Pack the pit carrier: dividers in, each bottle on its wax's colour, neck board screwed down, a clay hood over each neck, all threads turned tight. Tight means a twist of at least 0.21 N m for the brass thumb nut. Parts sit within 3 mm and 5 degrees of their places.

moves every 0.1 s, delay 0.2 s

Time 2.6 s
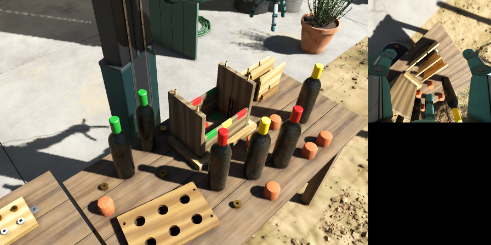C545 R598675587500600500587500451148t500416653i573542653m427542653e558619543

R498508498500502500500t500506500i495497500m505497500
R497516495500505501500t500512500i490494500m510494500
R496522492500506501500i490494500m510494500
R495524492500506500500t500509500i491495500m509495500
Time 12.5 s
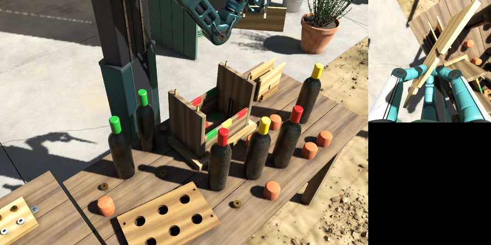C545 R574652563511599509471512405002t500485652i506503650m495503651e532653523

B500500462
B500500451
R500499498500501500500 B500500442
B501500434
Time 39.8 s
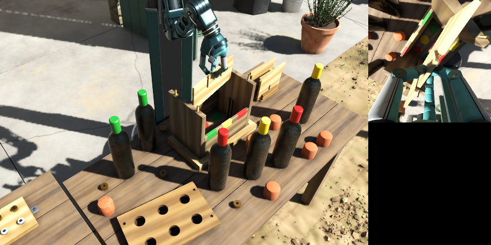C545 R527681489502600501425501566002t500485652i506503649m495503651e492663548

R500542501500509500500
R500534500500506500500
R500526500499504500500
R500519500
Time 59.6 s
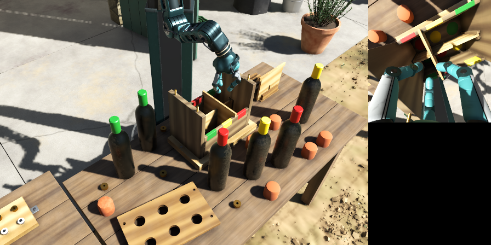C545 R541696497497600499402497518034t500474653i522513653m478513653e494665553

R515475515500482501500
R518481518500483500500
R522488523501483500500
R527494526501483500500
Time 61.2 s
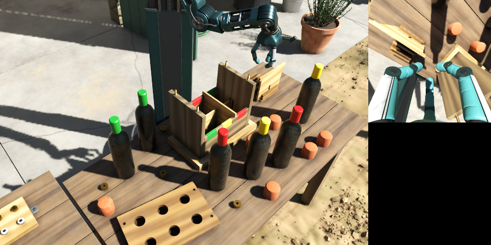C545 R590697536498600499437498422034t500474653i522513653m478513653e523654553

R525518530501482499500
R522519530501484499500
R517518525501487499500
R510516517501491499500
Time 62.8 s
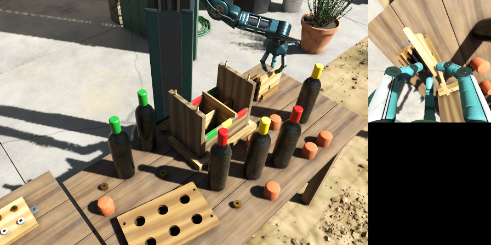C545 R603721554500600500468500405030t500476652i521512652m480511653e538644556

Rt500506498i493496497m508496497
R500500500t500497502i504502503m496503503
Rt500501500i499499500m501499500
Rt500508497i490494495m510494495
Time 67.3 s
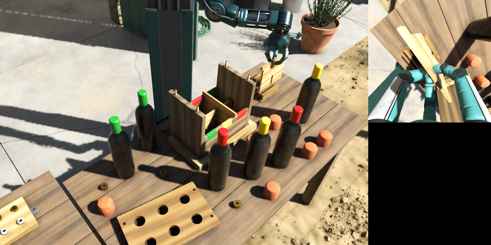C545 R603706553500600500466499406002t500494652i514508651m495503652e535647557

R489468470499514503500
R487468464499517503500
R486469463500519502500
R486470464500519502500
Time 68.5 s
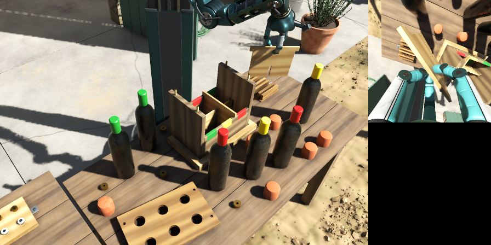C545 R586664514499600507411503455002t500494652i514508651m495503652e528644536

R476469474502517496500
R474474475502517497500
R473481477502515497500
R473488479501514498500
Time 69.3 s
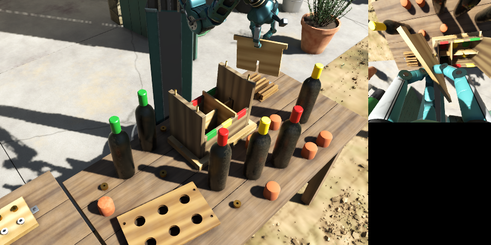C545 R565649494512599508401512499002t500494652i514508651m495503652e515643524

R463521481499511502500
R461527483499511503500
R460532485499510503500
R460535488499509504500
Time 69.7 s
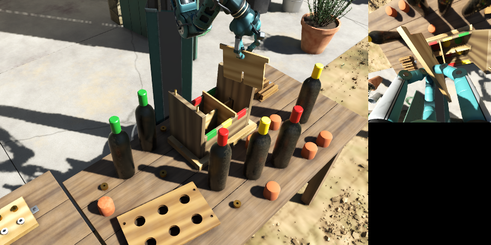C545 R549657486512599506402511515002t500494652i514508651m495503652e505649526

R460536491499508504500
R461537494499507505500
R463538497499506505500
R468537500499505505500
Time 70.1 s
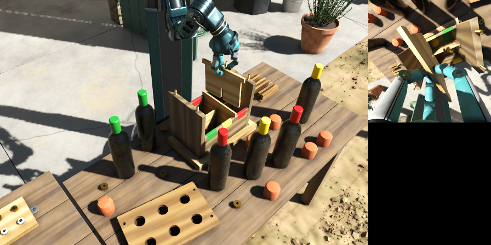C545 R532673481507600503404506527002t500494652i514508651m495503652e494657533

R478529501
R488520502500502502500
R495510501
R498504500
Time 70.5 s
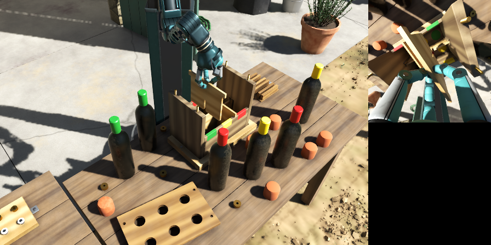C545 R522685482502600503405501532002t500494652i514508651m495503652e489661541

hold
hold
R501505501
R501510501
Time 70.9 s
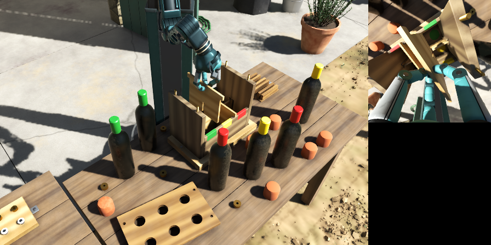C545 R521686482502600503405501532002t500494652i514508651m495503652e489661541

R500513501
R500513500
R500513500
R500513500499500500500
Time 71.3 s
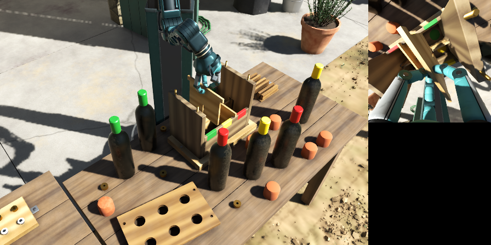C545 R522691482502600503405501532002t500494652i514508651m495503652e489662544

R500512500
R500510500
R500506501
hold
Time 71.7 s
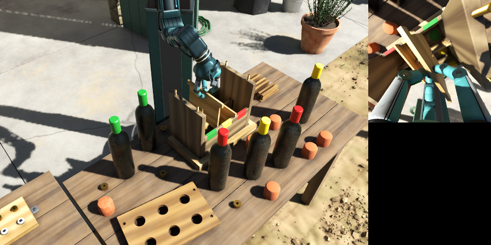C545 R522697482502600502405501532002t500494652i514508651m495503652e488663546

hold
hold
R500508500
R500518500
R499527500
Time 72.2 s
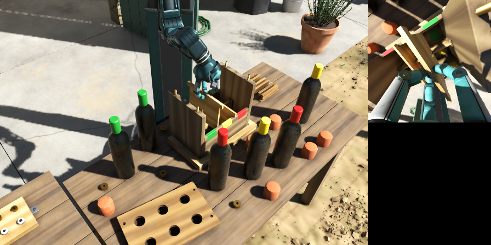C545 R522697482502600502405501532002t500494652i514508651m495503652e488663546

R500532500
R500535500
R500534500
R500526500
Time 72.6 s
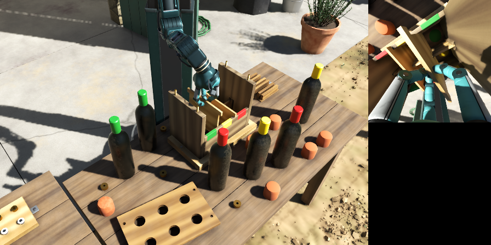C545 R522710482502600502405501532002t500494652i514508651m495503652e487664549

R500518500
R500512500
R500509500
R500505500
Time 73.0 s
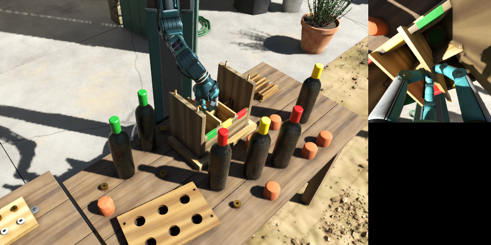C545 R522720482502600502405501532002t500494652i514508651m495503652e487665550

hold
hold
hold
Rt500512493i485491491m517490488
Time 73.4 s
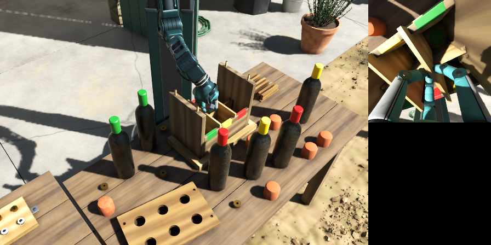C545 R522722482502600502405501532004t500493652i515509652m494504653e487665550

Rt500501500i499500500m501500500
Rt500499500i501500500m499500500
Rt500499500i501501500m499501500
Rt500498499i501500499m499501499
Rt500498499i501501499m498501499
Rt500490500i508504500m490506499
Rt500486501i512507501m487507500
Ri509505501m489506500
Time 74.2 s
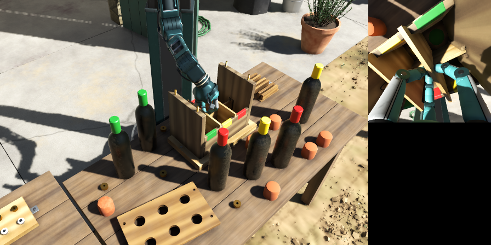C545 R522722482502600502405501532012t500489652i518510651m490506652e487665550

Ri504502501
Ri499499500
Ri497498500
Ri496498500
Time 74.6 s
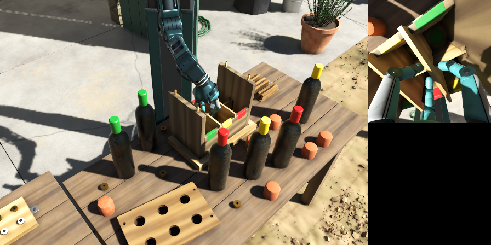C545 R522722482502600502405501532034t500477653i526515652m480512652e487665550

Ri496498500
R500495500i496498500
R500486500
R500478500t500494499i504502500m495503500
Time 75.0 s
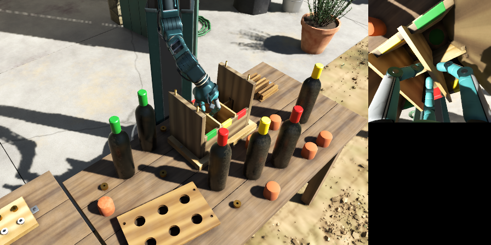C545 R522721482502600502405501532031t500477653i522512652m480512652e487665550

R500472500t500490499i508505500m491505500
R504470502499500501500t500491500
R510470505496501501500m495503500
R519469507493502501500
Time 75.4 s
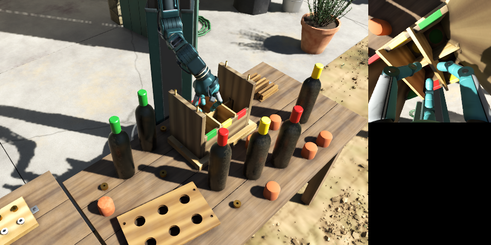C545 R522710482501600501405501532045t500469652i527515652m473516652e487665550

R529466507492503500500
R532466502494504498500
R528468492499504496500
R520475486504503496500
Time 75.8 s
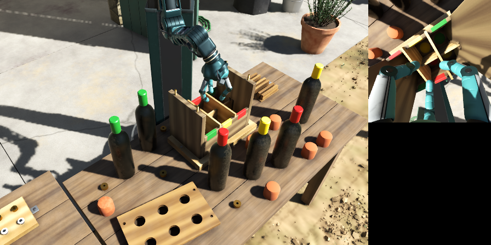C545 R533696484501600491407505536049t500467653i529517652m471517652e491665551

R511482484506502497500
R504490489505501498500
R500495495
hold
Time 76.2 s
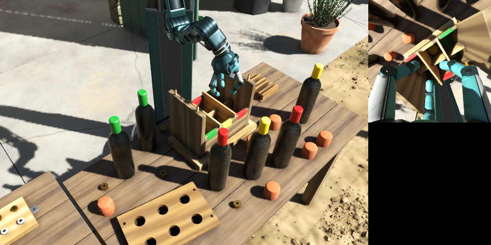C545 R538688478506600497408506539049t500467653i529517652m471517652e495661542

hold
hold
B504500502
B516500506
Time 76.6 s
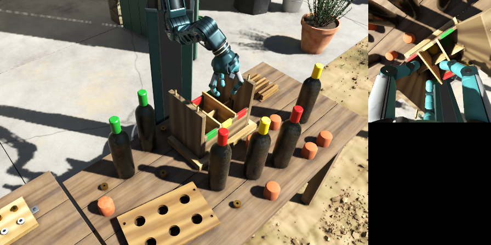C545 R538688478506600497408506539049t500467653i529517652m471517652e495660541

B533500512
B545501518
B550501520
R501503495 B546501517
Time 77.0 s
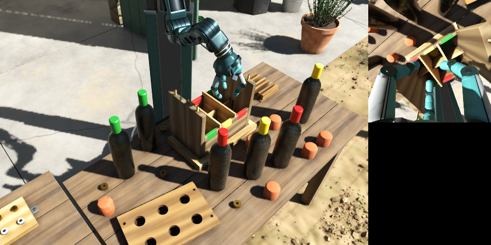C545 R541687470506600497407507537049t500467653i529517652m471517652e496660530

B534500512
B516500507
hold
hold
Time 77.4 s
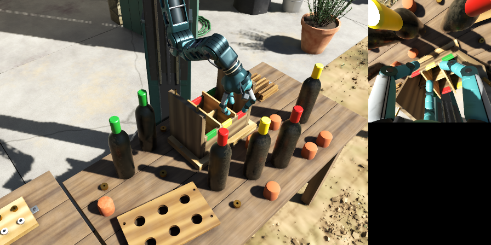C545 R546689454506600499406506533049t500467653i529517652m471517652e498660516

hold
hold
hold
hold
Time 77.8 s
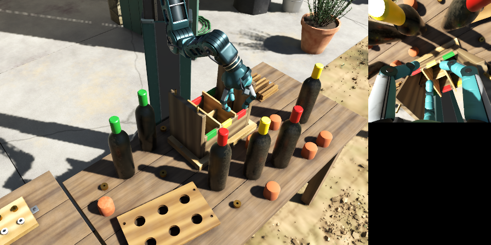C545 R546688457506600497406507533049t500467653i529517652m471517652e498660517

hold
hold
R506494497
R513488490500500501500
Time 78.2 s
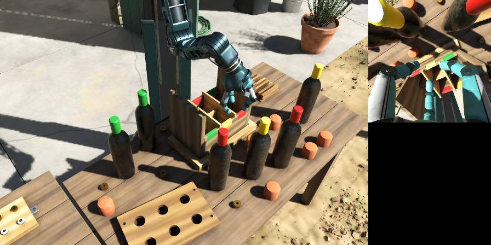C545 R546688457506600498406506533049t500467653i529517652m471517652e498660516

R520480482503498503500
R525474476505497504500
R529472471504498503500
R530476468502500502500
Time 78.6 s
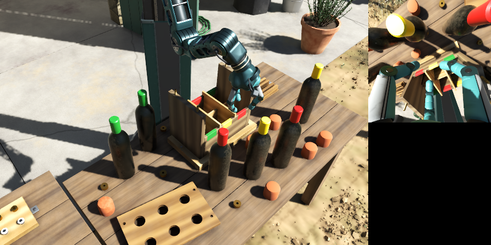C545 R553680450503600501405502531049t500467653i529517652m471517652e506653506

R529483469499501501500
R526491473497501500500
R517501481496501500500
R509507490
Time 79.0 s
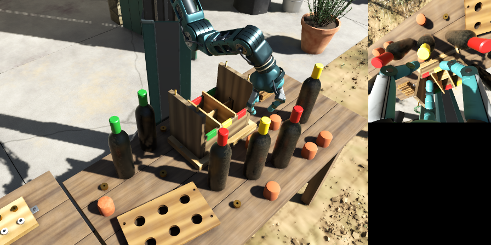C545 R565673437500600502405499531049t500467653i529517652m471517652e516639494

R504506496
R501502499
hold
hold
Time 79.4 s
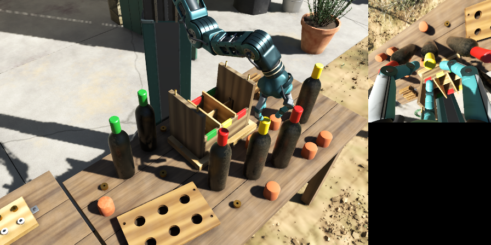C545 R568675434500600500405500532049t500467653i529517652m471517652e517638493

R500507498
R501515497
R500521498
R500522499
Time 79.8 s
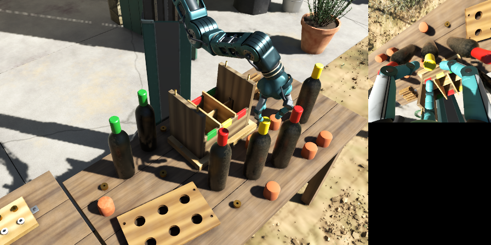C545 R568678434500600500405500532049t500467653i529517652m471517652e517638493

R500523500
R500522500t500503500i498499500m502499500
R500519500t500503499i497498499m503498499
R500515500t500510497i489493496m512493496
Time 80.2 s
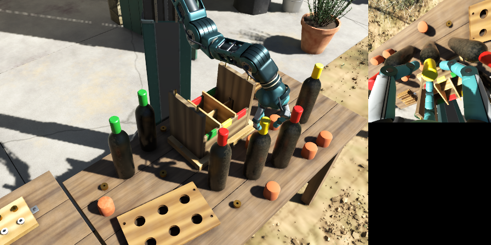C545 R568687434500600500405500532049t500467653i529517652m471517652e516640494

R500508500t500502500i498499500m502499500
Rt500505498i494497498m506496498
R500500500t500497501i503502502m496502502
Rt500500501i501501502m500500502
